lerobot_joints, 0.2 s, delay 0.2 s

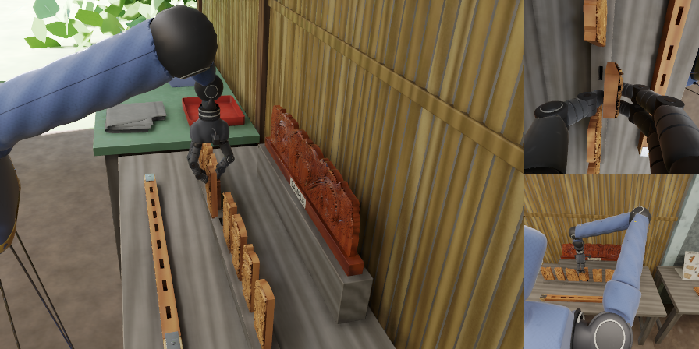R joints 118 23 -114 111 -69 19 0, 697 -41 211, 0 0 -100, -100 8 0, 14, tips 0 -20 176, 15 17 178, -15 17 178. Torso joints 657. Base. Camera 384 -1250 898, 32 82 -48, 94 -35 4
{"j1.pos": 117.9, "j2.pos": 23.3, "j3.pos": -114.3, "j4.pos": 110.9, "j5.pos": -69.3, "j6.pos": 19.1, "j7.pos": 0.3, "grip.pos": 9, "thumb_x.pos": 0.0, "thumb_y.pos": -19.8, "thumb_z.pos": 175.6, "index_x.pos": 15.2, "index_y.pos": 16.8, "index_z.pos": 177.6, "middle_x.pos": -15.2, "middle_y.pos": 16.7, "middle_z.pos": 177.5, "t1.pos": 657.2, "forward.pos": 0.0, "left.pos": 0.0, "turn_left.pos": 0.0}

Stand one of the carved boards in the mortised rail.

{"j1.pos": 117.4, "j2.pos": 17.5, "j3.pos": -110.3, "j4.pos": 114.8, "j5.pos": -68.9, "j6.pos": 18.9, "j7.pos": 10.6, "grip.pos": 0, "thumb_x.pos": 0.0, "thumb_y.pos": 2.3, "thumb_z.pos": 165.5, "index_x.pos": 15.2, "index_y.pos": -1.0, "index_z.pos": 170.6, "middle_x.pos": -15.2, "middle_y.pos": -0.3, "middle_z.pos": 170.6, "t1.pos": 657.4, "forward.pos": 0.0, "left.pos": 0.0, "turn_left.pos": 0.0}
